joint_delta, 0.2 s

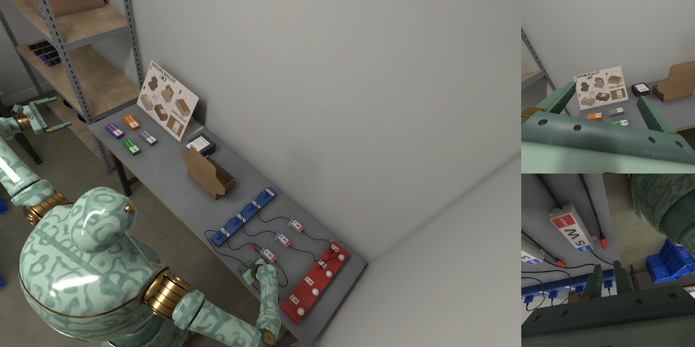R joints 21 75 -46 101 121 -56 -59, 373 -341 76, 14 56 -81, -97 24 -1, 21. L joints -4 125 -62 87 51 91 169, 391 631 404, 95 -29 -7, -30 -86 -41, 110. Torso joints 388. Base. Camera -87 -441 1394, 58 18 -80, 50 -85 17

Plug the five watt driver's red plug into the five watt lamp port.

R483472493473471536494500 B500500500
